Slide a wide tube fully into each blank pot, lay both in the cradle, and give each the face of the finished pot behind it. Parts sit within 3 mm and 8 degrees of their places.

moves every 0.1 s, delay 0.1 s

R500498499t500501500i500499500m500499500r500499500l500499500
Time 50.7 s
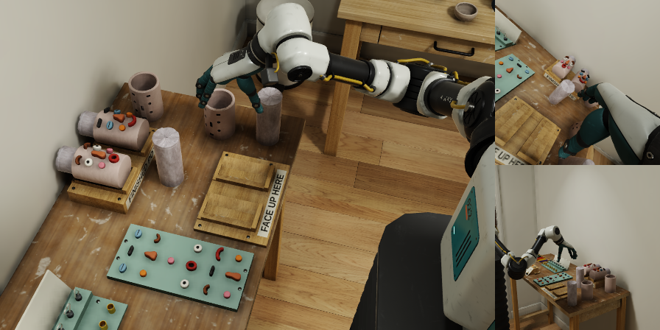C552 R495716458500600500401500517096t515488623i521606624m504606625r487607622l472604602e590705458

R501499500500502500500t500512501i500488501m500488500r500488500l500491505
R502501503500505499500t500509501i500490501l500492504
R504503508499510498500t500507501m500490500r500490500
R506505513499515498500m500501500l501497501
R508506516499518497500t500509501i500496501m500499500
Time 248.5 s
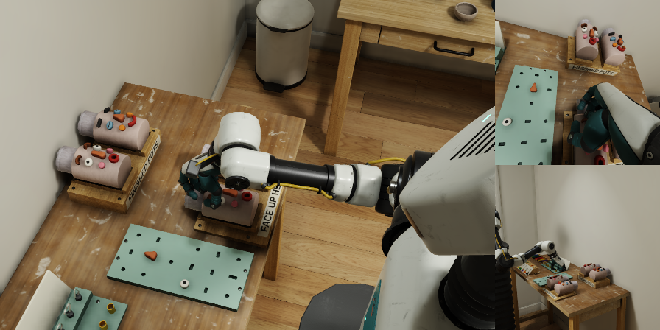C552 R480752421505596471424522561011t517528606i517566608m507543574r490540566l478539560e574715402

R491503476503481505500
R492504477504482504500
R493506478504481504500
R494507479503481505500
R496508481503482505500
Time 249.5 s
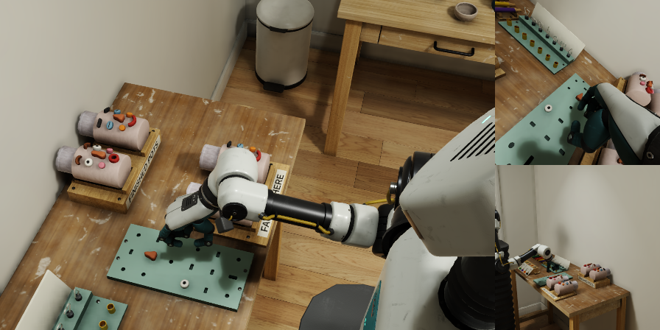C552 R474760401503599487400503499011t517528606i517566608m507543574r490540566l478539560e572724386

R496508482504482504500
R497509482504481505500
R497509482503481505500
R497509482503482504500
R497511485503484503500
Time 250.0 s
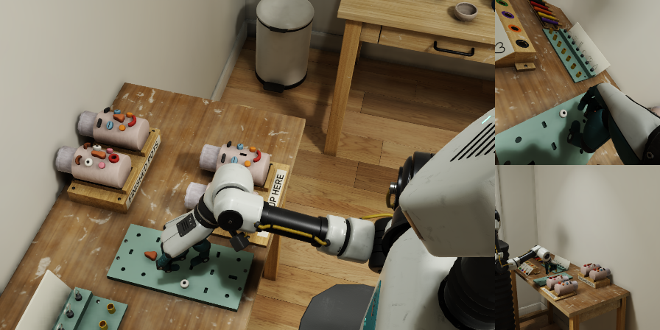C552 R472765392498600495406496466011t517528606i517566608m507543574r490540566l478539560e570727380

R498514488503487503500
R499514492502492502500
R500512496
R500507499
hold
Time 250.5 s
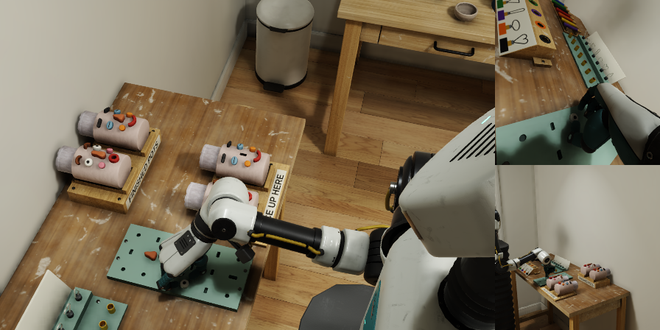C552 R471772388495600498413494451011t517528606i517566608m507543574r490540566l478539560e568728376

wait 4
R499499500
hold
hold
hold
R499503499
R499507499
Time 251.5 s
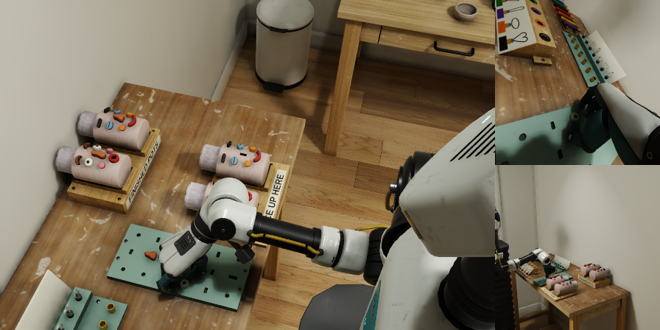C552 R471773388495600497413494451011t517528606i517566608m507543574r490540566l478539560e567728376

R499507499
R500504499
hold
R500500499
Rt501504501i501495500
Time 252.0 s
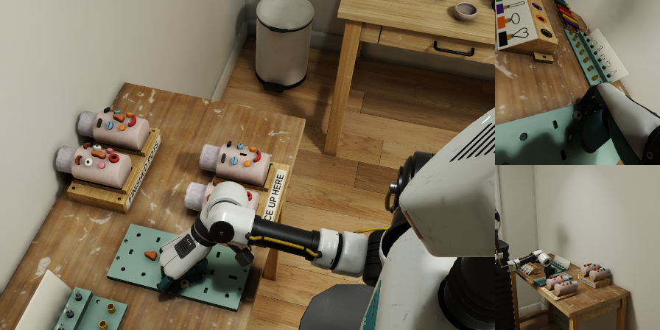C552 R471776388495600498413494451011t517528606i517566608m507543574r490540566l478539560e567729375

hold
Ri501495500
Rt500501500i499500500
Rt500500499i500498499r500500499l501500499
Rt500502499i500496498m500500497r500500497l501500497
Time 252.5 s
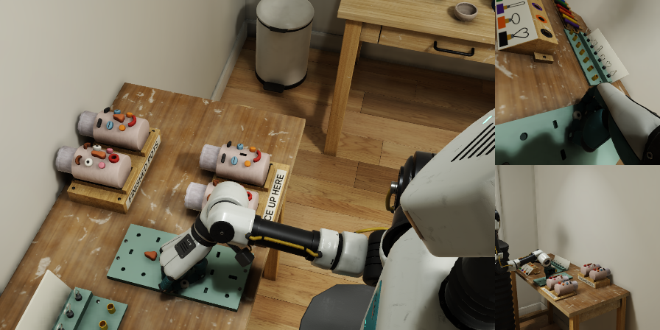C552 R471776388495600498413495451006t517531606i518562608m507543574r490540566l478539560e567729375

hold
Rt501503499i501496498m500500497r500500497l501500497
R500499499m500500497r500500497l501501497
R500496499m500500497
R500492499m500500497r500500497l500500498
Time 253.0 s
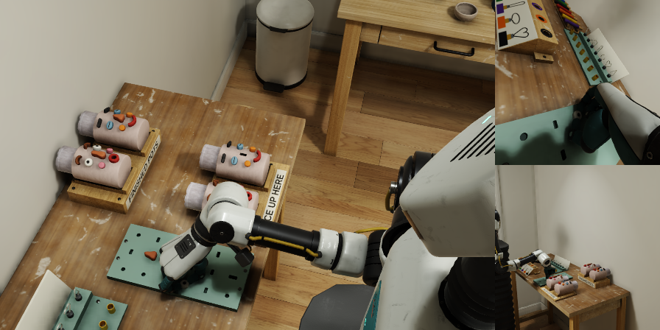C552 R471776388495600497413495451005t518532606i518561607m507543569r490540561l479539555e567729375

R499487500m500500497l500501498
R499484503499499500500
R499478514497497498500t499502499i500495499m500501498r500501499
R500473527494496496500
R499470538492495495500m500501499r499501499l500501499
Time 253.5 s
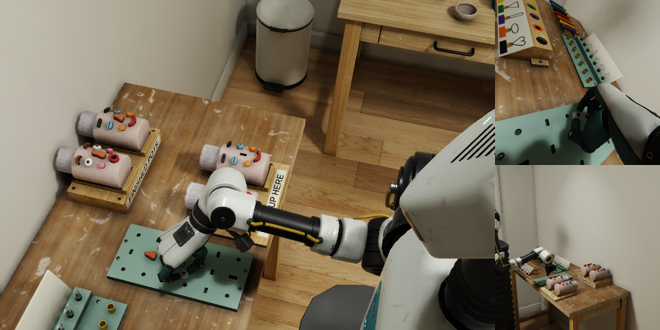C552 R471768392497600495414494449005t518532606i518561608m507544565r490541559l479540553e567727380

R500470544490494494500
R502470548489493494500
R505471548489495496500
R511475547487497498500
R517480547486500500500
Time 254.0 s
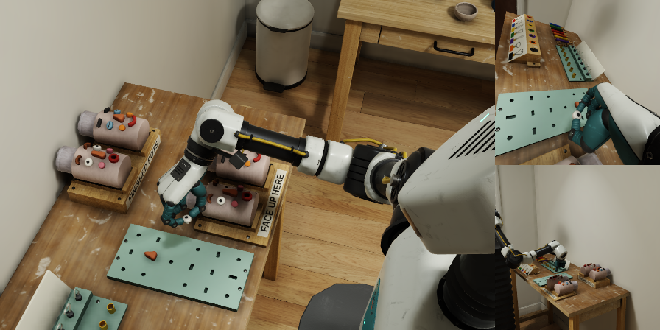C552 R473753416507597477419492442005t518532606i518561608m507545565r490541558l478541552e561710409

R523486545486503503500
R527493538487505505500
R531501531488507508500
R531508523490509511500
R527513516492509510500
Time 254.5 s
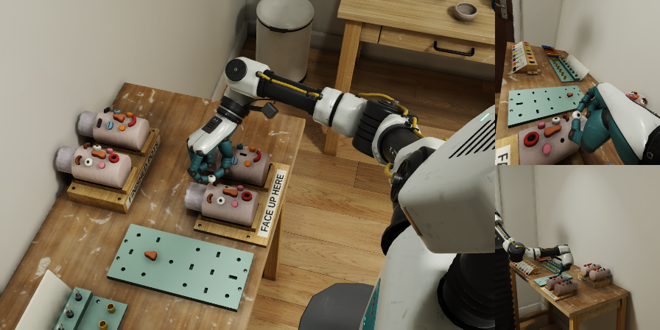C552 R484749435498590456417474451005t517532606i518561608m507545565r490541558l478541552e564695422

R520514509495507508500
R510512500497504504500
R502509495
R499505495
hold
